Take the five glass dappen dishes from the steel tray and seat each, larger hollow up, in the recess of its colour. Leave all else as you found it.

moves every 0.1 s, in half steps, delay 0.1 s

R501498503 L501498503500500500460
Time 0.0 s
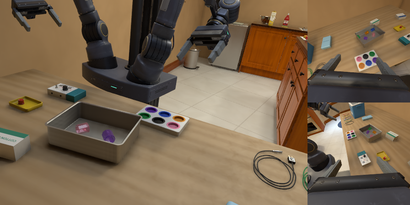C525 R407539476568556453437510423110e397477570 L537542429451562439435521573110e531473527

L494502499501500498460
L484506491500500496460
L461514475502504485500
L433526459506508473460
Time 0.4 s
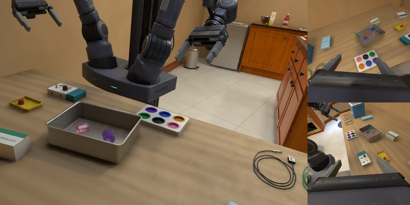C525 R407539476568556453437511423110e397477570 L534543427453564439436522573101e531473527

R500500500 L417536448510510462460
L410538444511512453461
L412534445513516450500
L419530449515518451500
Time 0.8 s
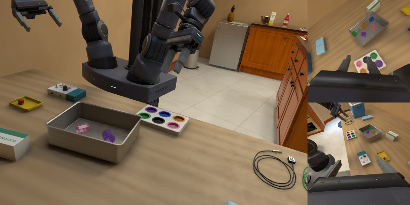C525 R407539475568556453437511423110e397477570 L516551415469580449451533581043e532473520

L422530451517520454500
L420532447521522452500
L419534444523522448500
L417534443524522449500
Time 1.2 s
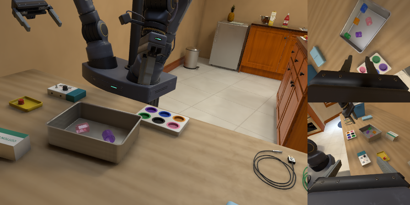C525 R407539475568556453437510423110e397477570 L499558404493593465477533592040e536478496

L413536443529524454500
L413538443531524458500
L414542446529522461500
L420540451524518470500
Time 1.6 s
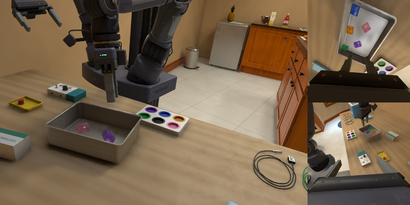C525 R407539475568556453437510423110e397477570 L480566391520597485503515599040e522494462

L431538456520514477500
L455534470512510486500
L482528487506506494500
L498514496501502498500
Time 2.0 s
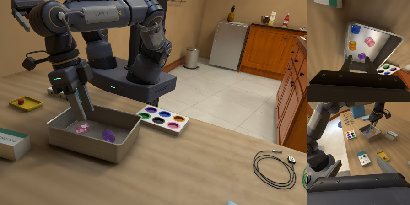C525 R407539475568556453437511423110e397477570 L467575383534594495513500599040e498513447

L498506499
hold
hold
L502498501
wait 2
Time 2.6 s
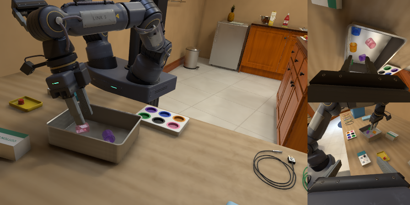C525 R407539475568556453437511423110e397477570 L467576382534594495513500599040e496515447

hold
hold
hold
L502496504
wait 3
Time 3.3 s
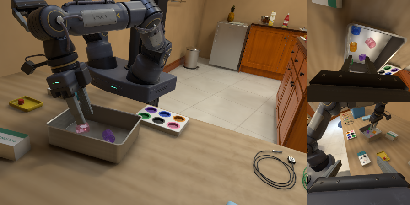C525 R407539475568556453437511423110e397477570 L467576382534594495513500599040e496515447

L502510504
L505522503
L509534501
L511536502
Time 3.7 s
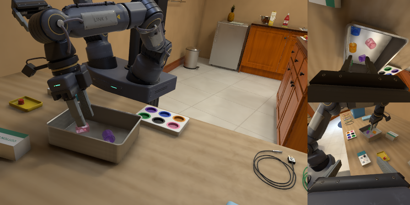C525 R407539475568556453437511423110e397477570 L468578383534594495513500599040e497515446

L508530502
L503516502
L502510504
L502508504
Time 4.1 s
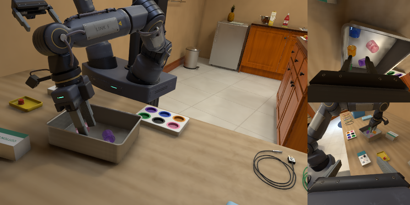C525 R407539475568556453437511423110e397477570 L469585383534594495513500599040e498516445

L502504504
L505500507
L511500518
L516500528e526484503
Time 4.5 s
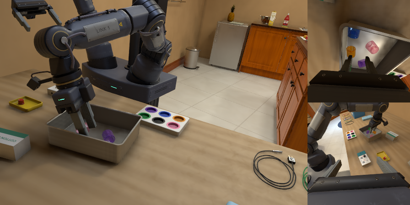C525 R407539475568556453437511423110e397477570 L469586383534594495513500599040e499516446

L518500533
L518500533
L518500533
L517500531
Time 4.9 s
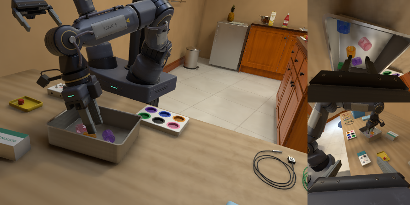C525 R407539476568556453437511423110e397477570 L473586389534594495513501599040e505511448

L514500524
L508498514
L503494506
L501488503
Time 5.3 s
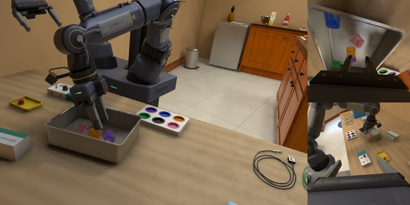C525 R407539475568556453437511423110e397477570 L476586394534594495513501599040e509507450

L498488496
L492492491
L487496483
L482494478
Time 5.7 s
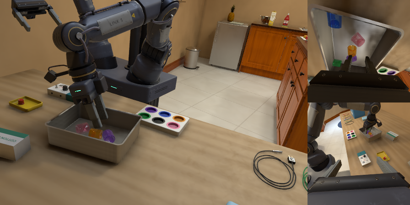C525 R407539475568556453437511423110e397477570 L475584393534594495513500599040e508507450

L483496481
L490496490500500500500
L496498495
hold
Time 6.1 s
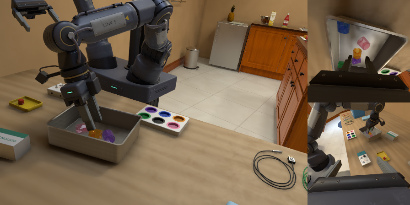C525 R407539475568556453437511423110e397477570 L472584389534594496513500599040e503511448

hold
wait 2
L499508502
L500520500
L501530498
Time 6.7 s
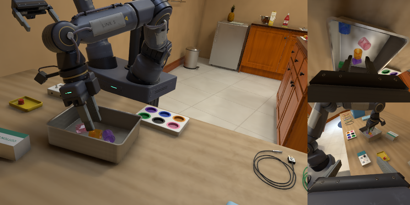C525 R407539475568556453437511423110e397477570 L471585389534594496513500599040e503512447

L500532500
L500526500500502500500
L502512501
L502504501
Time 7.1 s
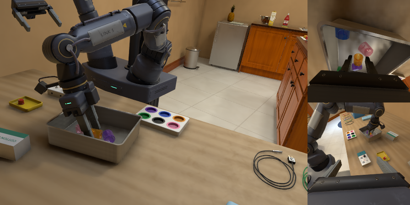C525 R407539475568556453437511423110e397477570 L471591388534594495514500599040e502514446

hold
hold
hold
L501498503500500500483
hold
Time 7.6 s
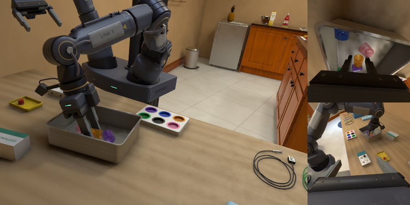C525 R407539475568556453437511423110e397477570 L471592388534594495514500599040e502514446

hold
hold
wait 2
L501494503
L501486503
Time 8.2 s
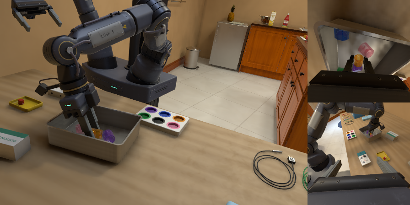C525 R407539475568556453437511423110e397477570 L471592388534594496514500599029e502514446

L501466503496498502500e511490504
L502438501492496509500
L518422508485490519500
L542424524476484530500
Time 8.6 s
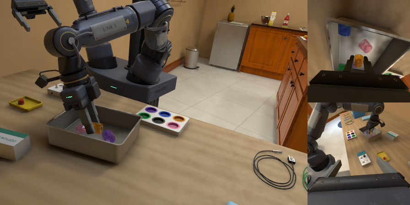C525 R407539475568556453437511423110e397477570 L471584388531595493512503599029e505510448

L562440536470480540500
L570462543469478547500
L572480544472478549500
L572488544475478552500
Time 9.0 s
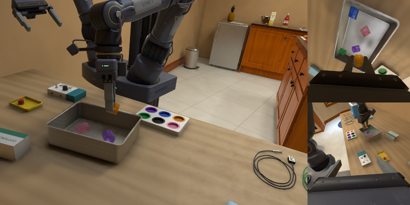C525 R407539476568556453438511423110e397477570 L483572394507597476495525597029e527492466

L565494540478480550500
L555496532483484546500
L545498526486488540500
L542500524489488535500
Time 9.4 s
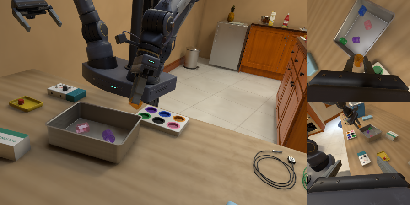C525 R407539476568556453437511423110e397477570 L497571403478589459470534589029e538481489

L540500523491490532500
L536500521492492530500
L535500520493492528500
L536502521494492531500e509500512
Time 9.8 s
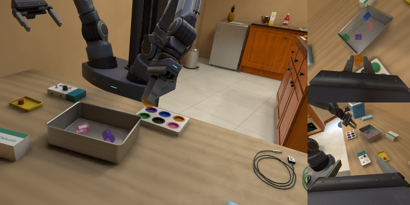C525 R407539475568556453437511423110e397477570 L505571407461578451456531584029e539478498

L548504530493492540500e522506506
L563506534490490550500e536516498
L573508537490490554500e561530491
L580516541493494556500
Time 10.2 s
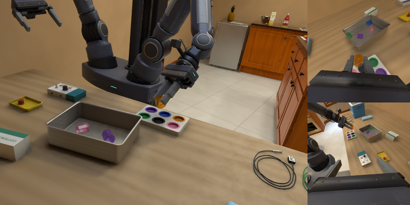C525 R407539475568556453437511423110e397477570 L518573414442558443441518578029e547481499

L572530539495496548500
L555544532498498536500
L530540520500500521500
L508526509
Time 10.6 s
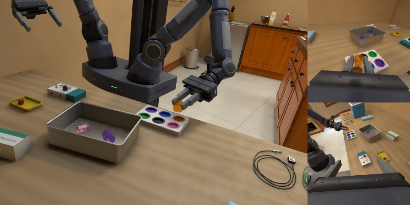C525 R407539475568556453437511423110e397477570 L530579421429537440436502576029e563491497

L501512503
L499504502
hold
hold
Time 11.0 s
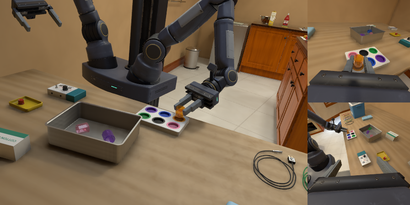C525 R407539475568556453437511423110e397477570 L532583421428535440436500577029e567495497

hold
hold
hold
L498498503
hold
L499498502
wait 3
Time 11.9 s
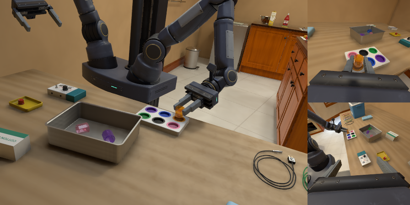C525 R407539475568556453437511423110e397477570 L531583421428535440436500577029e567495497

L501500503497500501500
L502504501
L503508499
L502508501
L501508503
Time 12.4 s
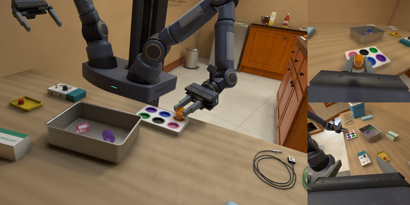C525 R407539475568556453437511423110e397477570 L532584421428534440436500577029e568497496

L498510503
L499510502
L499510502
L501508503
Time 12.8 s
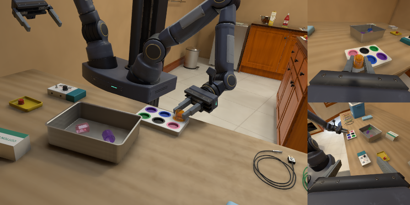C525 R407539475568556453437511423110e397477570 L532586421428534440436500577029e570499496

L501508503
L501508503
L499498502500500500500
hold
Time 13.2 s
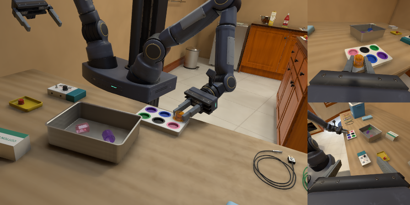C525 R407539476568556453437510423110e397477570 L532587421428533439436501577029e571500495

hold
L501498503
hold
hold
L501498503500500500511
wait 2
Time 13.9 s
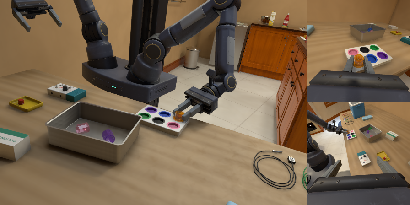C525 R407539475568556453437511423110e397477570 L532587421428534440436500577029e571500495

hold
hold
hold
L499498502
L496490500501500498500
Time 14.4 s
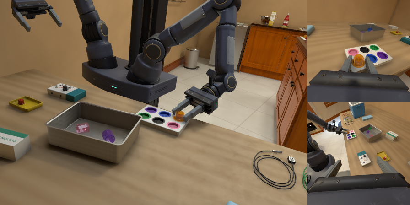C525 R407539475568556453437511423110e397477570 L532587421428534440436500577040e571500495

L489478498498502496500
L470470492486510480500
L449470484474518462500
L442474480464524450500
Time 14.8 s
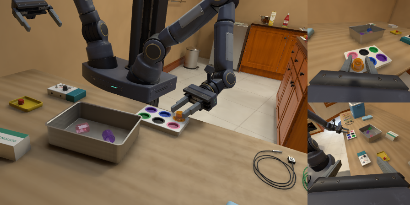C525 R407539475568556453437510423110e397477570 L529584420428536440439507579040e567496496

L442478480460530445500
L448480482460534445500
L451484485462536446500
L454486487464536447500
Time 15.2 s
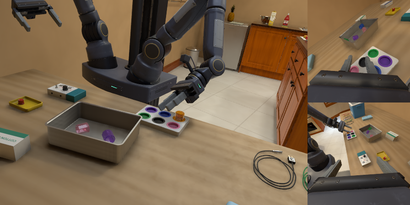C525 R407539475568556453437511423110e397477570 L517579415432547444467549581040e557488495

L455486486464538447500e474482501
L458486485465542448500e479488500
L460486486467542449500
L459488488468544452500
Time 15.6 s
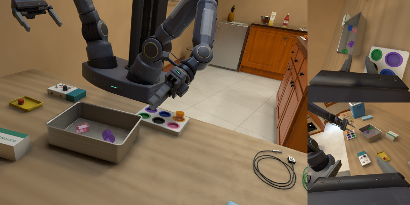C525 R407539475568556453437510423110e397477570 L507577412438559449515573567040e551485495

L460488489470548453500
L461488487470550453500
L460488486470552453500
L459488488473552455500
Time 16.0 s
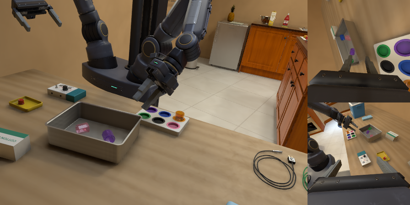C525 R407539475568556453437511423110e397477570 L498575409444569455560572535040e547483493

L457488487475554456500
L457490487477556457500
L458490485477558457500
L455490486477558459500
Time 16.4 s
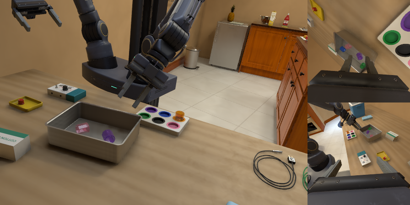C525 R407539475568556453437510423110e397477570 L489572405452579461587549493040e543483488

L452490484479560460500
L448492482482562462500
L442494480484562463500
L437504477486554469500
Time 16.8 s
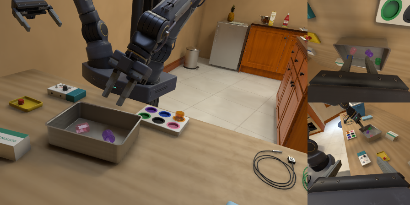C525 R407539475568556453437510423110e397477570 L478571401461586469583519448040e540486479

L433516475491544476500
L454524483494526487500
L479526492498510496500e492522470
L497518501e501512487
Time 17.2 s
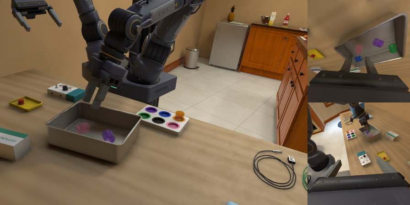C525 R407539475568556453437511423110e397477570 L466574396467591474563501423040e533493467

L501508503e501506494
hold
hold
hold
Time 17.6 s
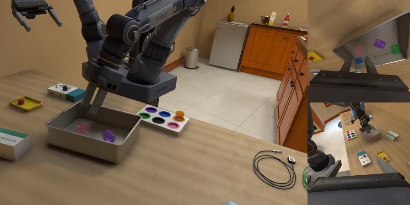C525 R407539475568556453437511423110e397477570 L465577396467591474563501422040e534494465

hold
hold
hold
L502498501
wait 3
L499508502
L497520501498500499500
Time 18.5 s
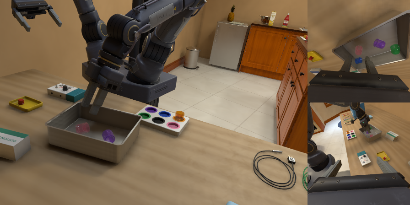C525 R407539475568556453437511423110e397477570 L465576396467591474563501422040e534494465

L494542499
L491558495
L491556495
L494542499
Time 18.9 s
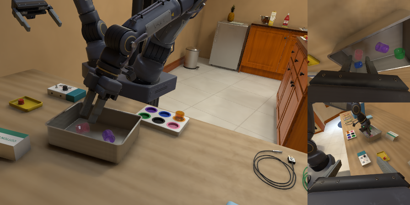C525 R407539475568556453437511423110e397477570 L464585395467591474563500422040e532497461

L497524501
L499510502
L499502502
L501500503
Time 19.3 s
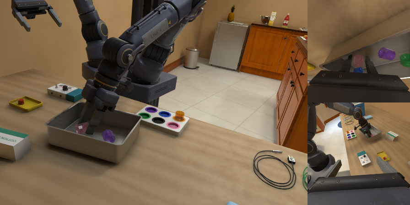C525 R407539475568556453437511423110e397477570 L463591394467591474563500422040e531500458

hold
hold
L499498502500500500483
hold
hold
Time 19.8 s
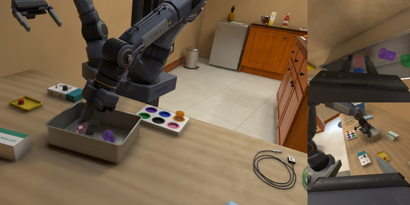C525 R407539475568556453437511423110e397477570 L463592394467591474563500422040e531500458

L502498501
L502496501
L502490504
L505476507
